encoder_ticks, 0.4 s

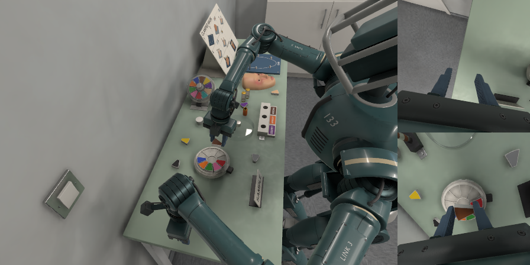R joints 110 12 -109 94 -76 75 1, 448 -1 921, 9 -2 -100, -97 24 -9, 37. L joints 100 67 -88 98 -85 100 -148, 450 368 971, 0 0 -100, 0 -100 0, 47. Torso joints 326. Base. Camera 305 584 1620, 24 -64 -73, -96 -26 -9
3299,2187,810,3116,1182,2900,2060,37,3181,2806,1044,3161,1083,3189,360,47,326,0,0,2048

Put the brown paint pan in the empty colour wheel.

3218,2118,778,2935,1138,2874,1988,31,3181,2806,1045,3162,1083,3189,361,47,326,0,0,2048
